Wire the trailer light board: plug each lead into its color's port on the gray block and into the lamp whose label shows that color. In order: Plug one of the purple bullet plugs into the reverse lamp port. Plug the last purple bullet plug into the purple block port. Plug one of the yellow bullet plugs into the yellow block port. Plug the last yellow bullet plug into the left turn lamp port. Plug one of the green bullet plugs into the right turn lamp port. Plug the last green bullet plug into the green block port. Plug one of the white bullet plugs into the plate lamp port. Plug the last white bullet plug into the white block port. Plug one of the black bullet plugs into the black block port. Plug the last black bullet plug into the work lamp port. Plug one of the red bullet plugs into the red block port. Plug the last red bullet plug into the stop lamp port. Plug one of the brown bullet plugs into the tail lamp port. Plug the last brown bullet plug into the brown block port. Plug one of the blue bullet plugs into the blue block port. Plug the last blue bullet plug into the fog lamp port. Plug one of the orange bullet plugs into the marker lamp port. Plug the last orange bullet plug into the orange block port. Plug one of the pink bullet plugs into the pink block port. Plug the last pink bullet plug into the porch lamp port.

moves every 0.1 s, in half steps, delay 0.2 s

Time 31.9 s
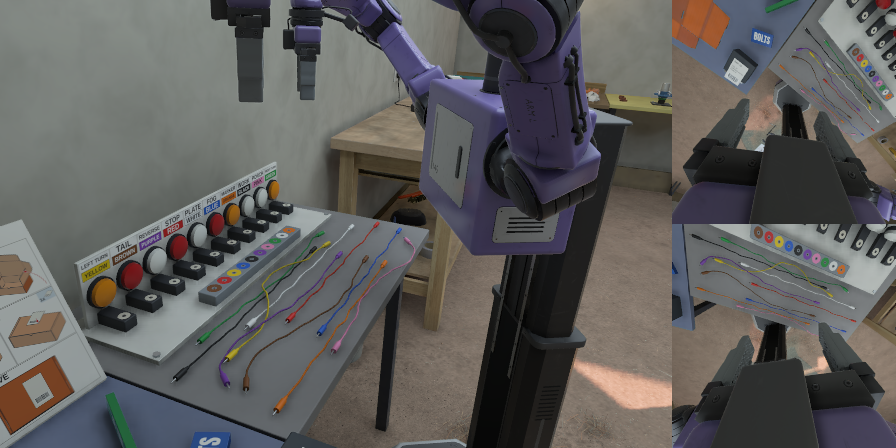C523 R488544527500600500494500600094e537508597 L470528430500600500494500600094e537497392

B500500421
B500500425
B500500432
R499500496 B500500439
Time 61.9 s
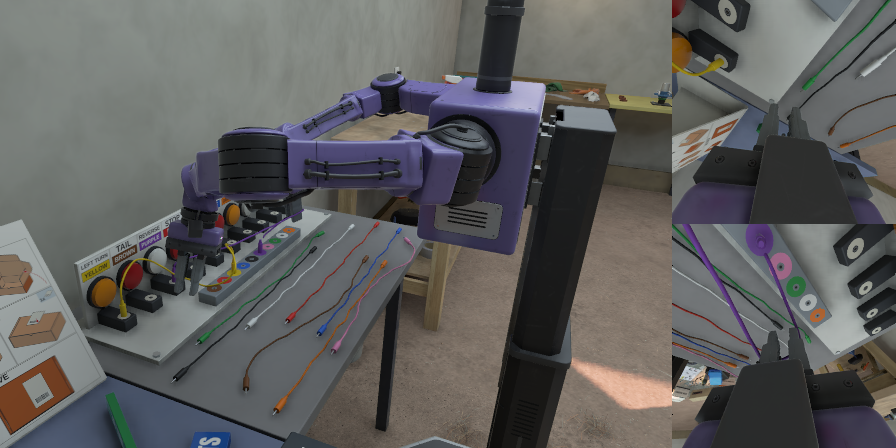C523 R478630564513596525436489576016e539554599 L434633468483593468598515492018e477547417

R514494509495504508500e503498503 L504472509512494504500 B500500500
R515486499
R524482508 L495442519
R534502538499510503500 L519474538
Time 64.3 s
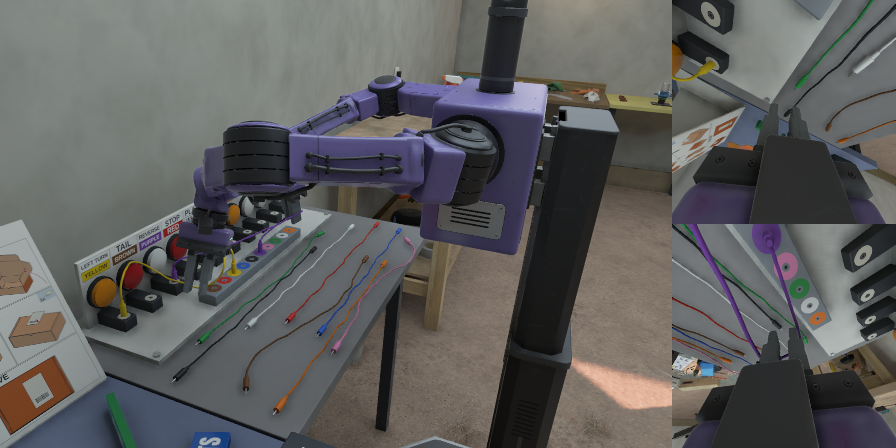C523 R475628560513596525433490574016e535553594 L436632469482592466598516491018e477547417

R480424465e481464469
R489456483502502499500e491476482 L499500496
Re497486493
L506494504
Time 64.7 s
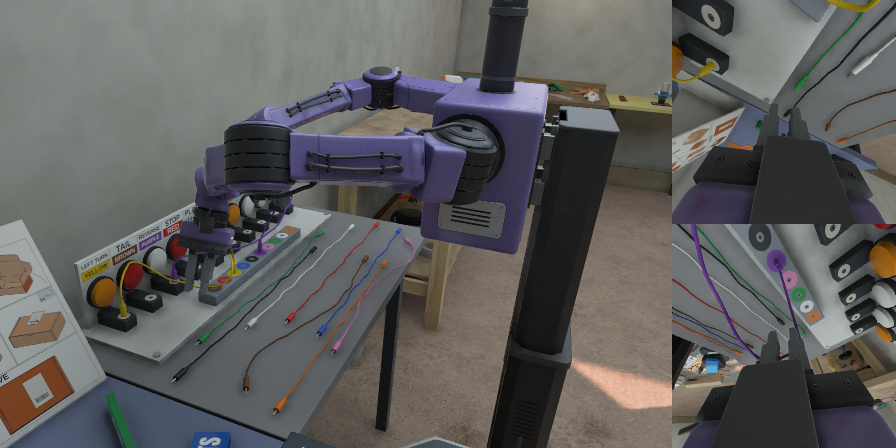C523 R470617553514596526434490574018e531548587 L436632469482592466598516491018e477547417

hold
hold
hold
hold
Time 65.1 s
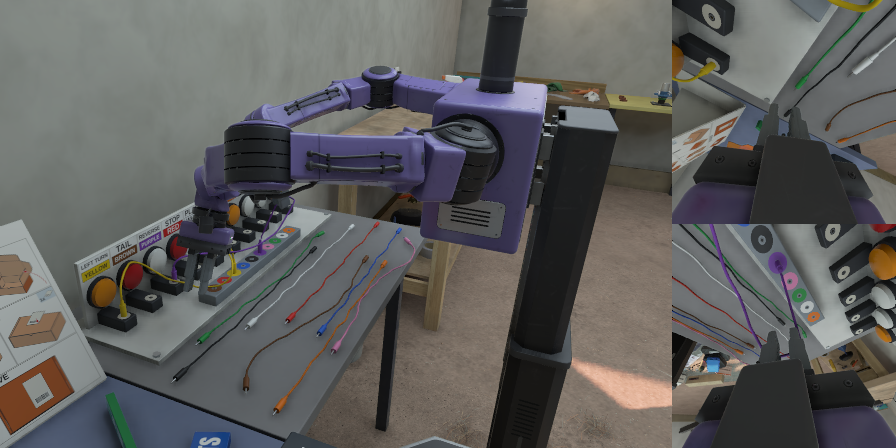C523 R470617553514596525434491574018e530547587 L436632469482592466598516491018e477547417

R507486508
R503468492
R498436462 L505496502
R496422450e485458461
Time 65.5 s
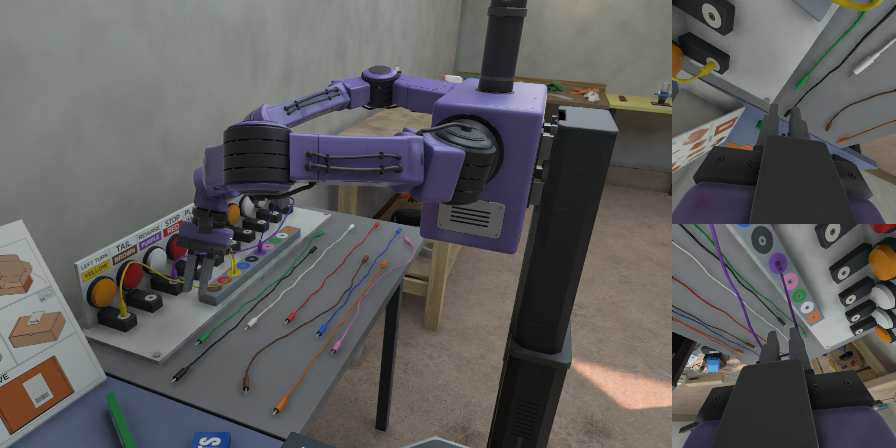C523 R471616553515596524434491574018e530547587 L436632469482592466598516491018e477547417

R500432461
hold
L504498500
L498502501
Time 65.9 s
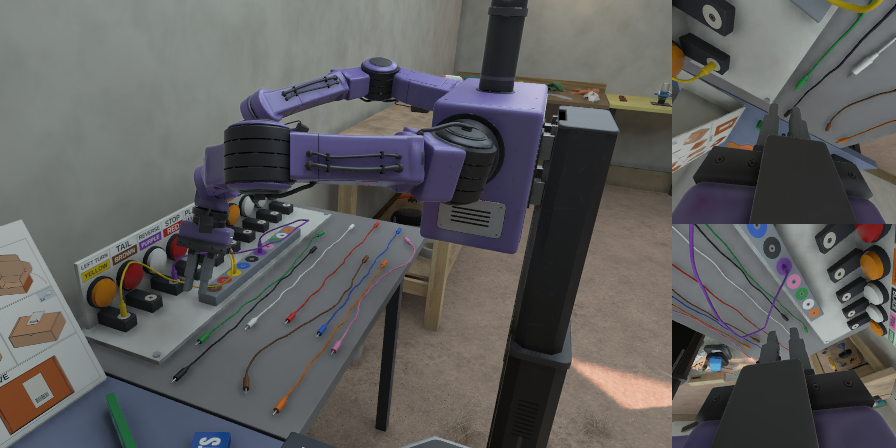C523 R471606546514596526434489575018e529542582 L437631469482592466598516491018e477547417

R494504500
hold
hold
hold
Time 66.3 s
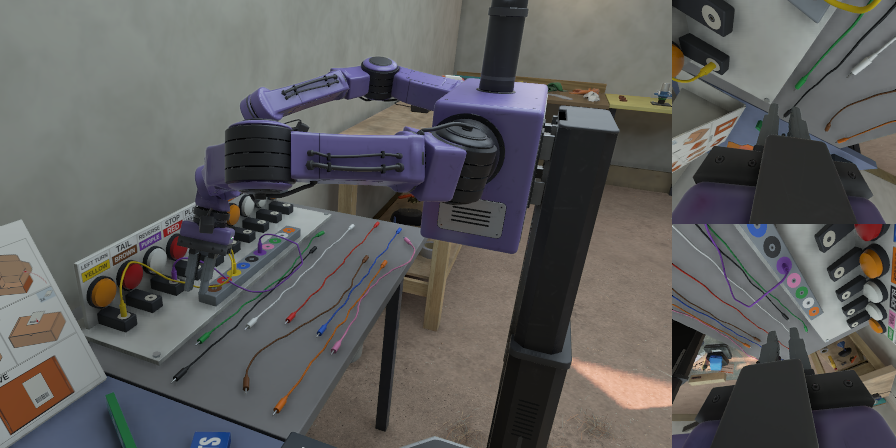C523 R470606546514595526434489575018e528542582 L436632469482592466598516491018e477547417

hold
R507510519504498494500 L503504503494502500500
R518520540510496487500 L508508505485506499500
R534538571516494481500e507512519 L518516508478510500500
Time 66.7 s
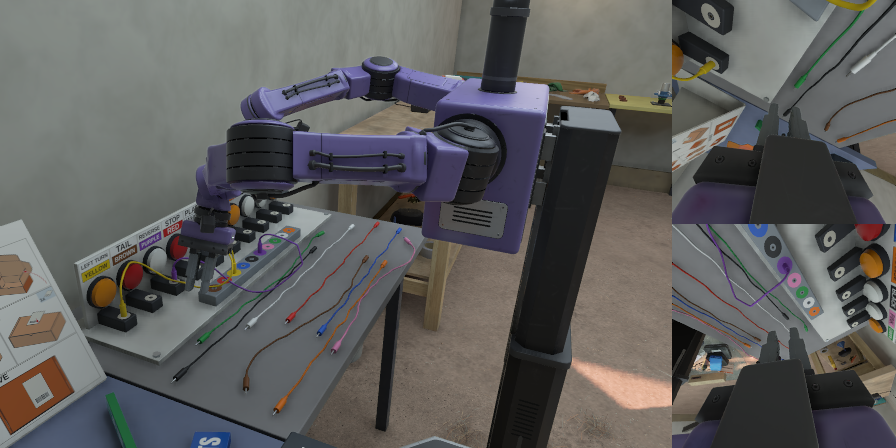C523 R470607546515595527434489574018e528542582 L437632469482592466598516491018e477547417

R545552594521494477500e510520526 L524522512472514500500
R551566609522492474500e512530532 L527530515470514499500
R552572613522492472500e515534533 L525532516470514499500
R551578609522492472500e513544529 L522534513470514499500
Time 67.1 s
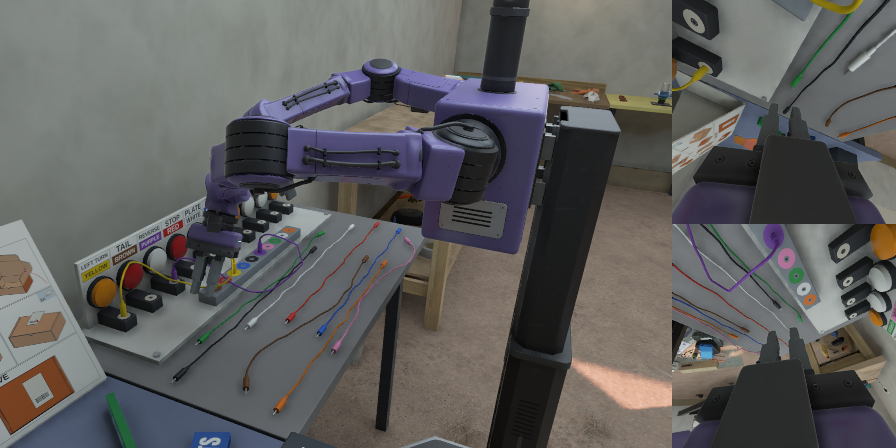C523 R477614560525589538430489571018e530544586 L440635471479586454597514482018e475548426

R549580605523492472500 L519536510470516499500
R548588597524490474500 L516538509470516499500
R543596590524490474500 L514540508470516499500
R535602574524490474500e495576482 L508538505470514499500e504542561
